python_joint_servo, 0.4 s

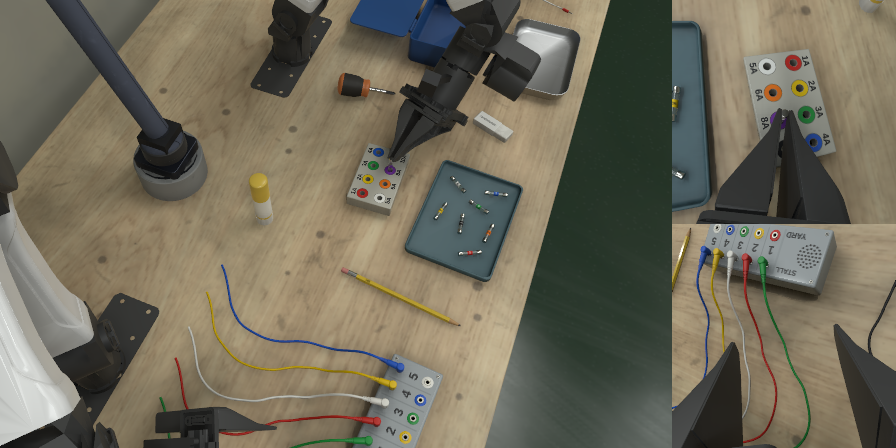R joints -41 -14 136 53 48 120, 329 -346 109, 49 46 -74, 43 -87 -25, 75. L joints 7 19 119 56 46 74, 305 122 55, -25 -67 -70, -95 31 3, 5. Camera 442 -439 797, -20 48 -85, 93 38 0
right.servo_j([-0.718, -0.249, 2.378, 0.922, 0.838, 2.094])
right.gripper.move(0.075)
left.servo_j([0.116, 0.330, 2.071, 0.974, 0.802, 1.285])
left.gripper.move(0.005)

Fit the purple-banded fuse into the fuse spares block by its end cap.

left.servo_j([0.116, 0.358, 2.071, 0.960, 0.804, 1.285])
left.gripper.move(0.004)
